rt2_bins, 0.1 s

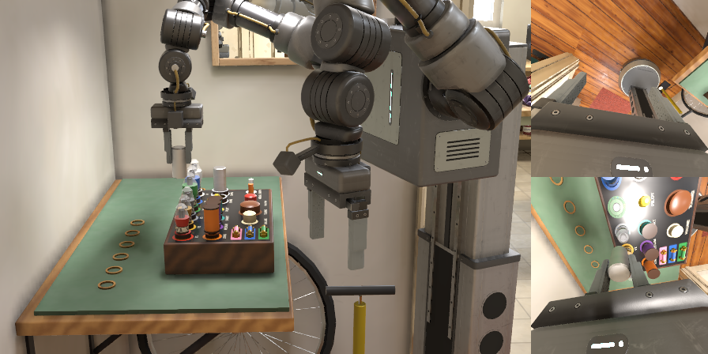R 439 -319 238, 1 0 -100, -93 36 -1, 32. L 388 359 273, 0 0 -100, 0 -100 0, 110. Base. Camera 804 1173 644, -34 -89 -29, -93 36 -2

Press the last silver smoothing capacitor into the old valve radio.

0 113 116 129 128 129 128 203 128 128 128 128 128 128 0 128 128 128
